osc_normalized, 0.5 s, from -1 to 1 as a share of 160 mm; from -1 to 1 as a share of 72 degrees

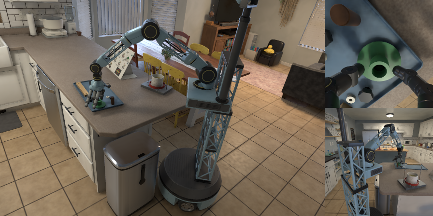R 839 127 51, 1 0 -100, 12 99 0, 55, tips 0 -41 176, 30 125 157, 0 38 178, -30 125 157. Base. Camera 248 1515 923, 6 -85 -52, -99 -13 10

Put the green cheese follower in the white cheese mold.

[0.000, 0.000, 0.000, 0.000, 0.000, 0.000, 0.48, 0.000, 0.052, 0.001, 0.000, -0.002, 0.006, 0.000, -0.068, -0.006, 0.000, -0.020, 0.013, 0.000, 0.000, 0.000]
